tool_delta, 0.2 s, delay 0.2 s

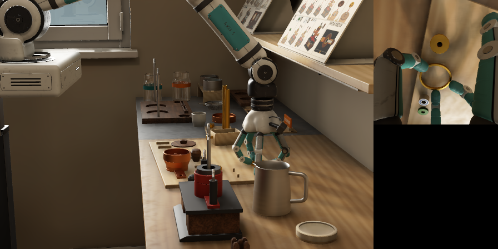R 197 471 1582, 0 100 0, -87 0 50, 50, tips 0 -33 135, 104 -34 136, 19 27 134, -19 27 134, -103 -33 138. Base. Camera 488, 0 22 97, 100 1 0

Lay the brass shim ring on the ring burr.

R547493432499499509486t500506497i494502504m498496498r503496498l504501503 B500500500
